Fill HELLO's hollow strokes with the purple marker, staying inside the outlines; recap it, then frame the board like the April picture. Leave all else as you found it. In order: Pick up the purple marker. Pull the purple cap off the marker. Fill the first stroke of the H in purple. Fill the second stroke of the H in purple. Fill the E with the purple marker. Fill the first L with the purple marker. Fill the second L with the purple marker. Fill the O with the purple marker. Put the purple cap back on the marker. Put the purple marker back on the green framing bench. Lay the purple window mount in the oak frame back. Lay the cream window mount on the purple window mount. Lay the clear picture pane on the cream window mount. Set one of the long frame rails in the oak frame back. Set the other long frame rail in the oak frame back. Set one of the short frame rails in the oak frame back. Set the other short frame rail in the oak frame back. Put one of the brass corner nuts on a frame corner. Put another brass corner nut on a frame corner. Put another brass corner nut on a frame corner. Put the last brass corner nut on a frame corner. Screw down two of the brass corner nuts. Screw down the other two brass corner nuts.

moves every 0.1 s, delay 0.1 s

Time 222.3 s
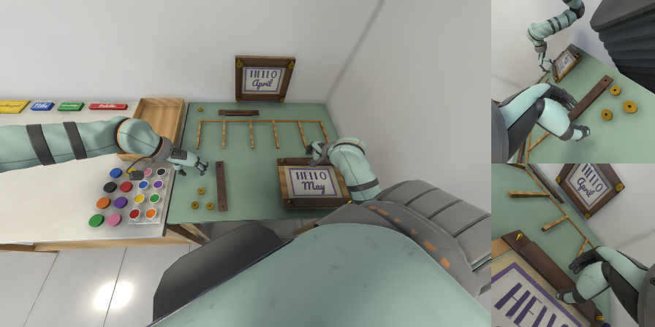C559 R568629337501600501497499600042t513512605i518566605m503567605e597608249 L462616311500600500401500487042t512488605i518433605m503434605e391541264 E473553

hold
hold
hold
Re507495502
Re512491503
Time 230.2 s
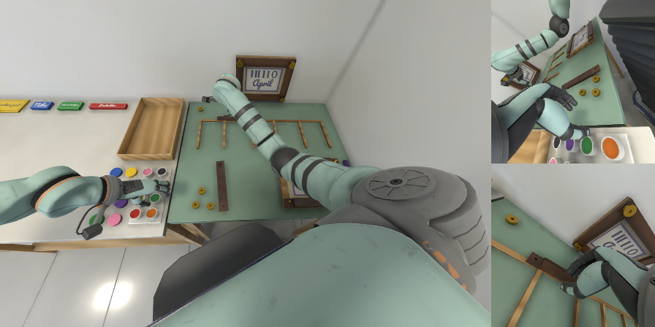C559 R490622388500600501522499597019t513524604i517555605m503555605e534600313 L440617290501600501419501441042t512488605i518433605m503434605e373536235 E473553

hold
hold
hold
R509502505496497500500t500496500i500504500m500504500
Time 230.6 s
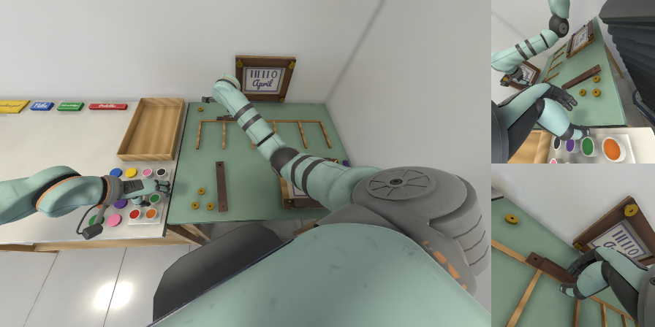C559 R489622388500600500522500597020t513523604i517555605m503556605e533600312 L439617290500600500419501441042t512488605i518433605m503434605e373536235 E473553

R517507513492493501500t500491500i500510500m500509500
R521508516490492501500t500487500i500513500m500513500
R521508515490492501500
R520508514491492502500
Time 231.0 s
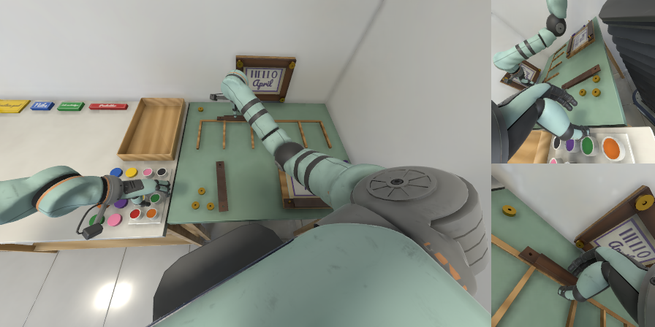C559 R497627394500599486511514598043t512512605i518567605m503567605e537595317 L439617290500600500419500441042t512488605i518433605m503434605e373536235 E473553

R520507514491492502500
R518506512491493501500
R515505510493494501500
R511503507496495501500
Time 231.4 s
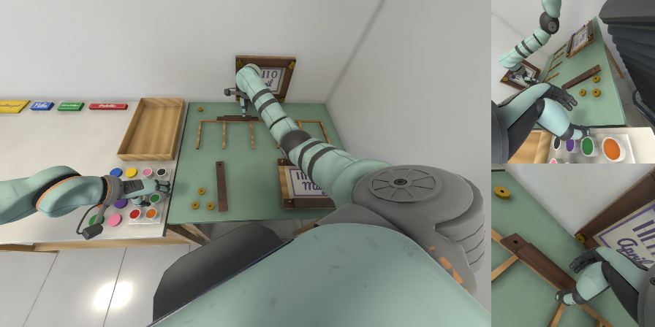C559 R505630399500596473500527596047t512510604i518569605m503569605e540588323 L439617290500600500419500441042t512488605i518433606m503434605e373536235 E473553

R507501504497497500500
R504499501
hold
hold
